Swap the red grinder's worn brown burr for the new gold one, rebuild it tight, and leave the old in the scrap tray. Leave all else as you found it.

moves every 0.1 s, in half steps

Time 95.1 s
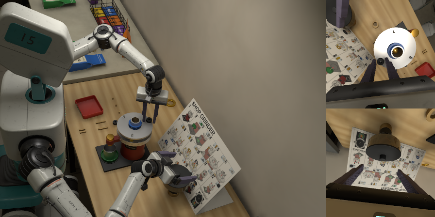C544 R564819495569553550442499581128e486785393 L524811549500600500400500509034e468740599

L500500500500616500500e503508501
L500500500500612500500
L500500500500596500500
L500502500500576500466
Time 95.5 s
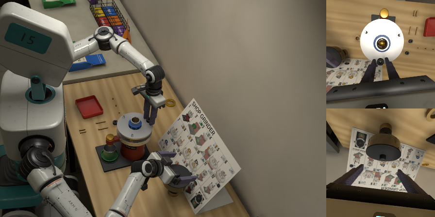C544 R564819495569553550442499581128e486785393 L524811549500600500448500585034e469743600

L500500500500542500500
L500500500500514500500
hold
L500500500502492499500
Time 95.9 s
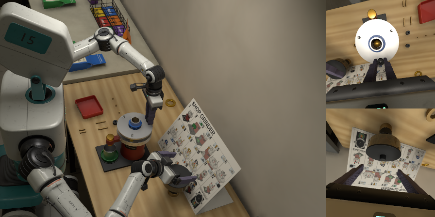C544 R564819495569553550442499581128e486785393 L524811548500600500466500594024e469743600

L500500500502450499500
L500500500500406500500
L500500500500386500500e497482495
L500500500500384500500
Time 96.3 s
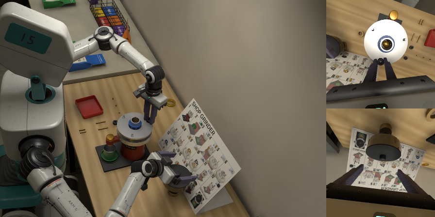C544 R564819495569553550442499581128e486785393 L524811548500600500419500559024e469741600

L500500500500384500500
L500500500500384500500
L500500500500384500500
L500500500500384500500e497480493
